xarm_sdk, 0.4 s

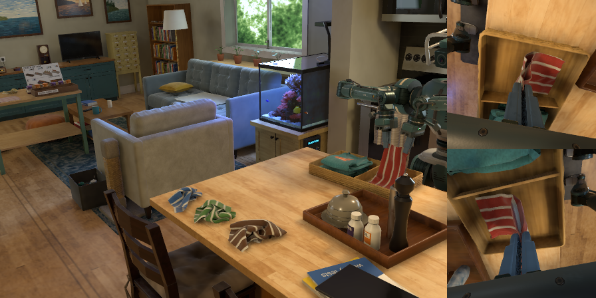R 431 -59 173, 11 18 -98, -99 -4 -12, 4. L 426 34 171, 12 -15 -98, 99 3 12, 3. Base. Camera 2096 999 843, -56 -76 -33, -80 60 -5
right.set_servo_cartesian([430.5, -58.9, 172.6, -173.0, 9.9, -86.6])
right.set_gripper_position(29)
left.set_servo_cartesian([425.9, 34.3, 171.5, 172.9, 8.5, 90.7])
left.set_gripper_position(24)
base.move(0.0, 0.0, 0.0)

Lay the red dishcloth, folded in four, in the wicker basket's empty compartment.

right.set_servo_cartesian([395.8, -60.5, 146.8, -172.5, 9.8, -86.5])
right.set_gripper_position(2)
left.set_servo_cartesian([389.7, 33.1, 146.4, 172.2, 8.5, 90.1])
left.set_gripper_position(2)
base.move(0.0, -0.1, 0.0)
